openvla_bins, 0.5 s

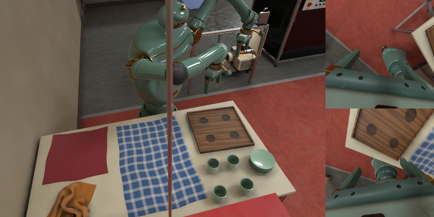R 266 -121 1238, 2 72 69, -65 54 -54, 110. L 492 -357 1430, 3 73 69, -64 54 -54, 110. Base. Camera 1774, -2 -72 -69

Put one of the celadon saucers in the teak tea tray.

128 128 128 128 128 128 255 128 128 128 128 128 128 255 172 121 129
